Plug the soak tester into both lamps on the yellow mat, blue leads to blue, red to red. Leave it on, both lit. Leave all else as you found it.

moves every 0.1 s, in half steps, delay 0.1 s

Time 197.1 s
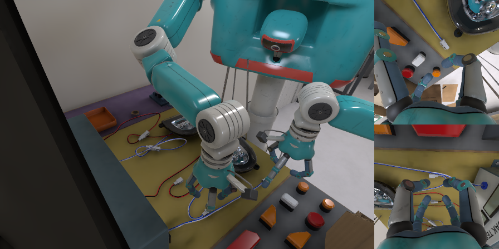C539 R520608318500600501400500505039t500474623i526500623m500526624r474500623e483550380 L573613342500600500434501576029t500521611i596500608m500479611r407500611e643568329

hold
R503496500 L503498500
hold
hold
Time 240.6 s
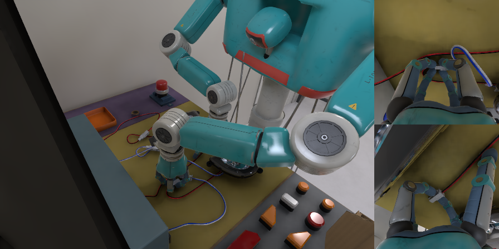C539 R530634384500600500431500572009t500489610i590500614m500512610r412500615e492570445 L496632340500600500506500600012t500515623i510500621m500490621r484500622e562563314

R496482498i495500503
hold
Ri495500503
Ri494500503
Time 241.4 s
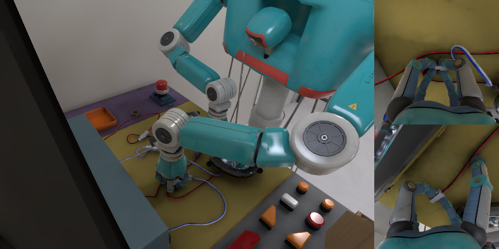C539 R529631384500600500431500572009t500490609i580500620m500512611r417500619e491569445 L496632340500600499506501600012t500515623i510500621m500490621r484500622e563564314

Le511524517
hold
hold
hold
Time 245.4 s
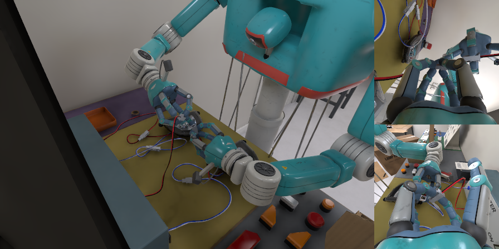C539 R504582354563531429429561464009t500490609i576500621m500512611r419500620e486571464 L513598357441510580424460449012t500515623i510500621m500490620r484500623e613596342

R517522502466508497500 L503504503527478496500
R517520502466508497500 L503504503527478496500
R516514500471506496500 L504502505525480495500
R513506497476504496500 L502498506520482496500
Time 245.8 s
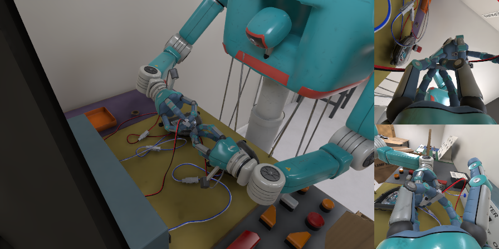C539 R507586354560510420429553453009t500490609i576500621m500512611r419500620e498582466 L513599358429497570432475431012t500515623i510500621m500490620r485500623e617597352

R512502496482502497500 L501496507514488499500
R509498495486502499500 L501496507512492498500t500491496i493500497m500507497r513500494
R506498495492502499500 Lt500490495i492500496m500508496r514500493
L501498504503498500500t500489494i491500495m500509495r515500492
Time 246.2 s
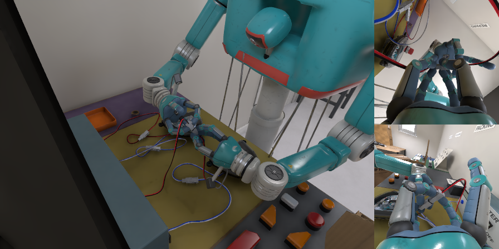C539 R509587354558499419429548448009t500490609i576500621m500512611r417500619e503585465 L513599358423491563438484423011t500515623i510500620m500491620r484500623e619597357

L500498503
hold
R502496499
R500492503503500495500
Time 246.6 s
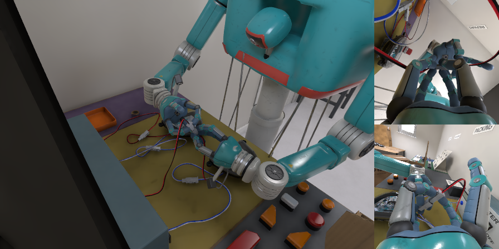C539 R509587353558499419429548448009t500490609i576500621m500512611r417500619e503585465 L513599358423491563439484422011t500515623i509500620m500491620r484500623e619597358

R495488507510498487500
R495490504508498488500 Lt500493497i495500498m500505498r511500495
R500498500 Lt500492496i494500497m500506497r512500494
R505504496502500499500 Lt500491496i493500497m500507497r514500494
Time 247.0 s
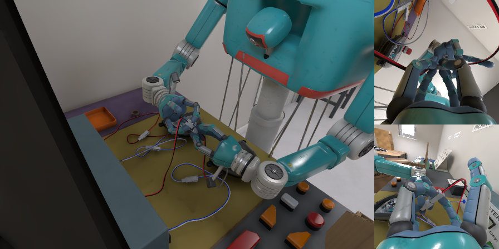C539 R508586354559499419433555450009t500490609i576500621m500512611r416500618e502584466 L513599359423491563439484422011t500515623i509500620m500491620r484500623e618597358

R508508494 Li494500497m500506497r512500494
R507506497 Lt500492496i496500498m500504498r511500495
R506506501 Li495500498m500505498r512500495
L500496503t500491496i493500497m500507497r513500494
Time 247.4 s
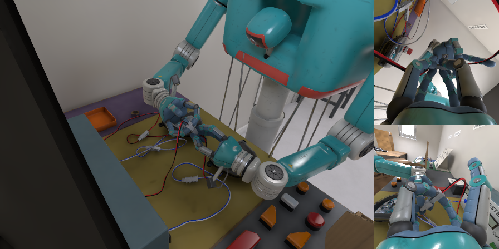C539 R509588353559499419433555451009t500490609i576500621m500512611r417500619e503584465 L513599358423491563439484423011t500515623i509500620m500491620r484500623e619597358

R504500502 Lt500490495i492500496m500508496r515500493
Lt500489494i491500495m500509495r515500492
hold
Rm500481485 Lt500492497i495500498m500505498r511500495
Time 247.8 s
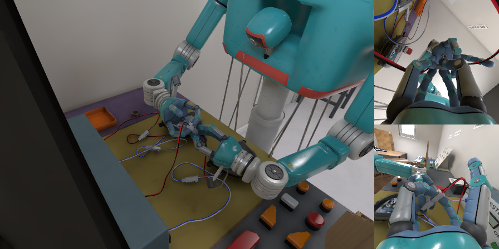C539 R509588354559499419433555451009t500490609i576500621m500512611r418500619e503585465 L513599359423491563439484423011t500515623i509500620m500491620r485500623e619597358

R503500500t500512490m500479482
R505504503t500513490
R507508505m500479482 Lt500491496
R507508505
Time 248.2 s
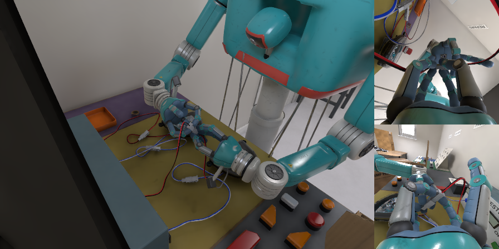C539 R510589354559499419433555451009t500490609i576500621m500512611r418500619e503585466 L513599359423491563439484423011t500515624i509500621m500491621r485500623e619597358

R508508504 Lt500490495i493500496m500507496r513500494
R508508504
Lt500490495i492500496m500508496r514500494
Lt500489495i490500495m500510495r515500493
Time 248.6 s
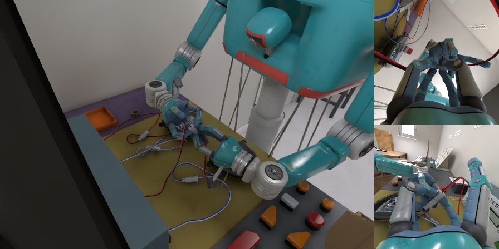C539 R510590355559499419433555451009t500490609i576500621m500512611r418500619e504586466 L514600359423491563439484423011t500515623i510500621m500490621r485500623e619597358

Lt500488494i489500494m500511494r516500492
hold
hold
R500500500
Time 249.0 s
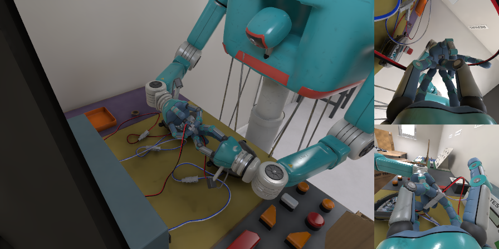C539 R510590355559499419433555451009t500490609i576500621m500512611r418500620e504586466 L514600359423491563439484423011t500514623i509500621m500491621r485500623e619597358

R499494498
R497490497
R496488495
hold
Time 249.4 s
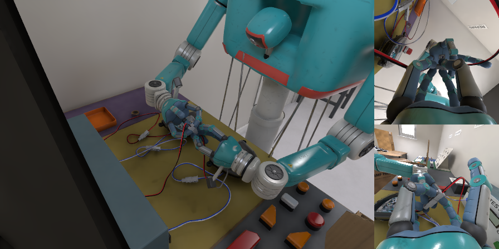C539 R510589354559499419433556451009t500490609i576500621m500512611r418500619e503585466 L513599358423491563439484422010t500515623i509500621m500491621r485500623e619597358

Lt500489495i492500496m500508496r515500493
R499494498 Lt500488494i490500495m500510495r516500492
hold
hold
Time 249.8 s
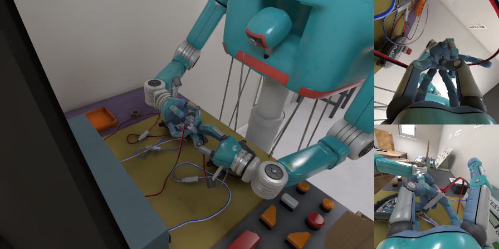C539 R510589354559499419433556451009t500490609i576500621m500512611r417500619e503585466 L513599358423491563439484422010t500515624i509500621m500491621r485500623e618597358

Li490500494m500510494
hold
hold
hold
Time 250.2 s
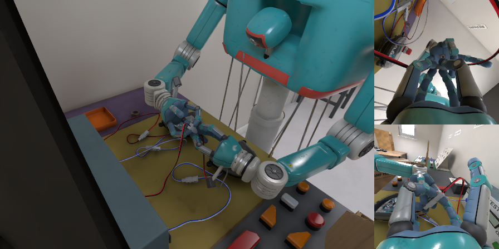C539 R510589354559499419433556451009t500490609i576500621m500512611r417500619e503585466 L513599358423491563439484422010t500515624i509500621m500491621r485500623e618597358

hold
hold
hold
hold
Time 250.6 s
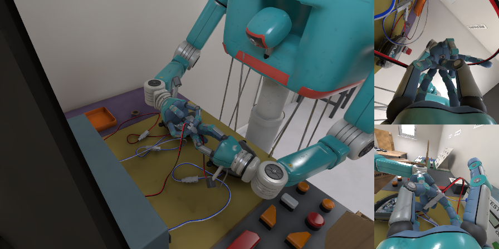C539 R510589354559499419433556451009t500490609i576500621m500512611r417500619e503585466 L513599358423491563439484422010t500515624i509500621m500491621r485500623e618597358

hold
hold
hold
hold
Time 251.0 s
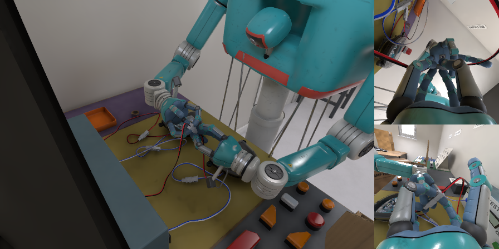C539 R510589354559499419433556451009t500490609i576500621m500512611r417500619e503585466 L513599358423491563439484422010t500515624i509500621m500491621r485500623e618597358

hold
hold
hold
hold
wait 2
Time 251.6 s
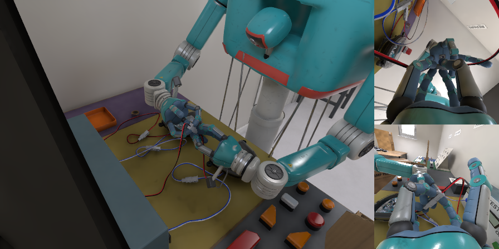C539 R510589354559499419433556451008t500490609i576500621m500512611r417500619e503585466 L513599358423491563439484422010t500515624i509500621m500491621r485500623e618597358

hold
hold
hold
hold
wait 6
